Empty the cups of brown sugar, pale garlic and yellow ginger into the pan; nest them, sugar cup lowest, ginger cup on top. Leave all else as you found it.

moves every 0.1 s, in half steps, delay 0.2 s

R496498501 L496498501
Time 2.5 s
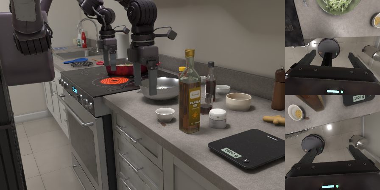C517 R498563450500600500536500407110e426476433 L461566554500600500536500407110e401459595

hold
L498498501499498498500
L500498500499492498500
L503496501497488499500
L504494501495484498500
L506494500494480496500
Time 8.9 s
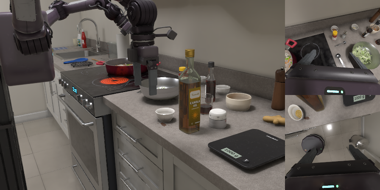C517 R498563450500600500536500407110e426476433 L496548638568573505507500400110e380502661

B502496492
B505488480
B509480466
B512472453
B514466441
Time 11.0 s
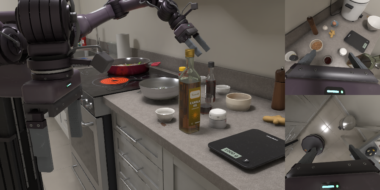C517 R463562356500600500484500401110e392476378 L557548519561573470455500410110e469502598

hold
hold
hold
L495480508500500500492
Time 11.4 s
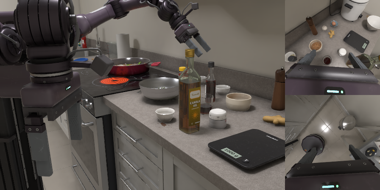C517 R463563355500600500483500401110e392476378 L557548518561573470455500411110e469502598

L491460516499498498500
L478442540498494494500
L463440569497490492500
L452454592495488491500
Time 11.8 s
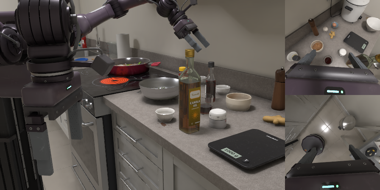C517 R463563356500600500484500401110e392476378 L556542520562573470456500410110e468501598

L451476605494486489500
L453496611496484489500
L455512610497484491500
L458518609497484491500
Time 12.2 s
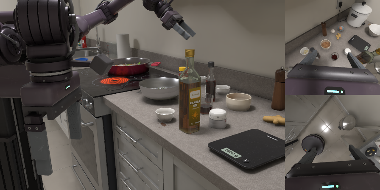C517 R463563356500600500484500401110e392476378 L546534541570566474465500406102e454508610

L458524609499484492500
L460528608499484492500e414576514
L465532608498484494500e419580506
L471538608498484494500
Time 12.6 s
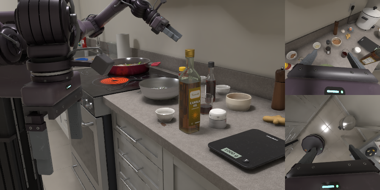C517 R463563356500600500484500401110e392476378 L537539565577561482477501403102e434524619

L475544609501484496500
L480546609501484497500
L484548610499484498500e447540483
L491550610500482500500e460534485
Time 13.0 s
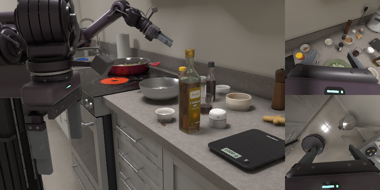C517 R463563356500600500484500401110e392476378 L531548589581558491489500401102e416540619

L498554607501482502500e475518490
L509558603499484504500e490502497
L519560599498484507500e510488505
L531562593500486511500e534474513
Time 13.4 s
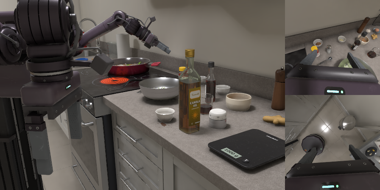C517 R463563356500600500484500401110e393476378 L531559612581558501501500400102e406547615

L546562586499486515500e554460519
L562558571499488520500e580442520
L574556558497490522500
L585550542498492524500
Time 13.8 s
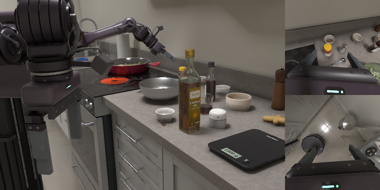C517 R463563356500600500484500401110e393476378 L539574632575566508512499401102e412543618

L590540527497494527500
L587528511496496525500e653420458
L582522496497498522500e651454435
L570522488496498518500e637484425
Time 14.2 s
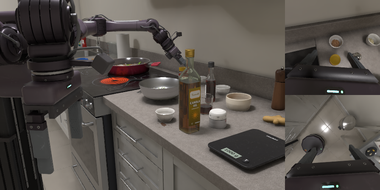C517 R463562356500600500484500401110e393476378 L558585642560579510516500401102e439524618

L554514485497500514500
L531508487499500509500
L512500491
hold
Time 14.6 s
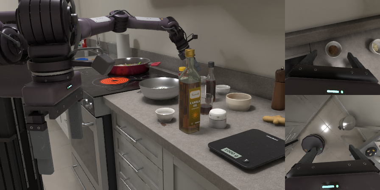C517 R463563356500600500484500401110e392476378 L572589640549587508517499401102e467518603

hold
hold
hold
hold
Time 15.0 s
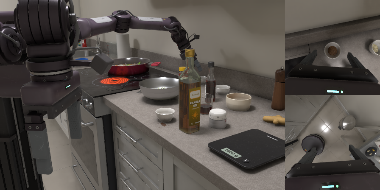C517 R463562356500600500484500401110e392476378 L572589640549587508517500402102e471519600

L500498494
hold
L496496495
hold
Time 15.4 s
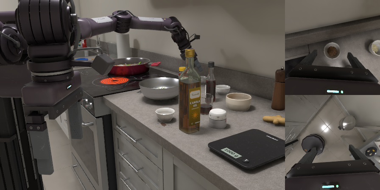C517 R463563356500600500484500401110e392476378 L573589639549587508517500401102e471519600

hold
L506512500
L516528503
L518542504
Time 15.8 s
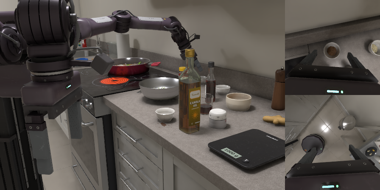C517 R463562356500600500484500401110e392476378 L573589639549587508517500402102e471518600

L516546503
L508542499
L501532497500500500460
L496520499500500500460
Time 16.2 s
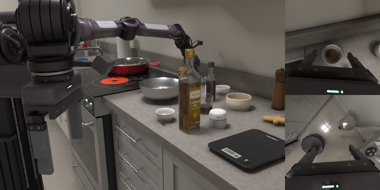C517 R463563356500600500484500401110e392476378 L578599640549587508517500401102e479526592

L495512498500500500460
L496506499
L497500497500500500460
L495498498502500499460
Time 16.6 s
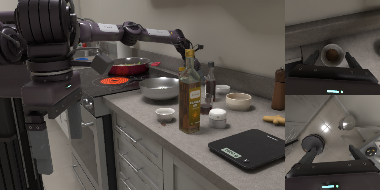C517 R463563356500600500484500401110e392476378 L578603640548587508517500401088e481532588

L495498498502500499490
L495498498500500500490
L495498498500500500490
hold
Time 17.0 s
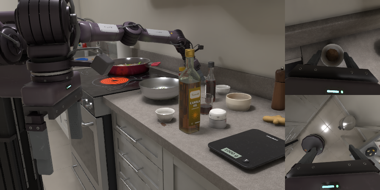C517 R463563356500600500484500401110e392476378 L578604640549587509517500401075e482532588

hold
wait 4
L491498499e495494508
hold
hold
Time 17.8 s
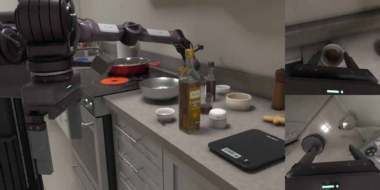C517 R463563356500600500484500401110e392476378 L578604640549587509517500401075e482532588

hold
hold
L495486498
L493468498
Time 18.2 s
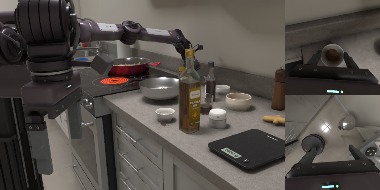C517 R463563356500600500484500401110e392476378 L578604640549587509517500401075e481531589

L491444499
L486424503499498498500
L470406511500494500500
L452400521500488500500
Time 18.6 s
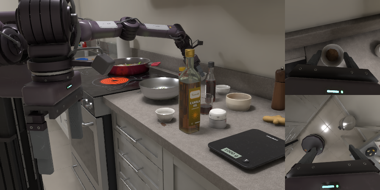C517 R463563356500600500484500401110e392476378 L577596641549587509517500402075e479526592

L430416536498482501500
L409442550498478501500e416472562
L398472560500476500500e407492561
L396494565500474500500
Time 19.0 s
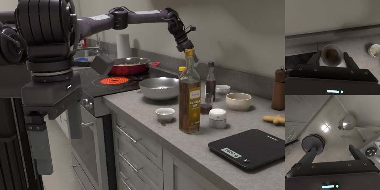C517 R463563356500600500484500401110e392476378 L566577647548587514528500404075e468515602

L397506569500472500500
L399510568500472500500
L400512570500472500500
L399510573500474500500
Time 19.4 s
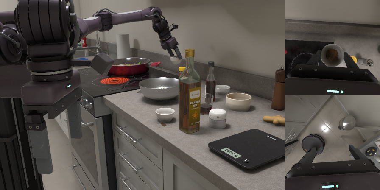C517 R463562356500600500484500401110e392476378 L543576662544587523547500412075e447517615

L399506575500474500500
L402500576500472500500
L408494576500474500500
L413488572502476499500
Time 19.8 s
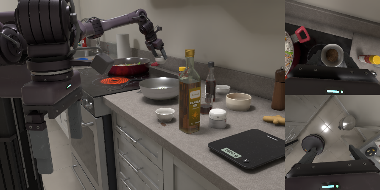C517 R463562356500600500483500401110e392476378 L522578679539587531563499423075e434527619

L432486554503482501500
L455488535501488502500
L481490518500494500500
L495494504
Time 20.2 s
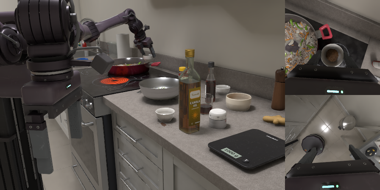C517 R463562356500600500484500401110e392476378 L505577693533587537575500434075e428531620

hold
hold
hold
hold
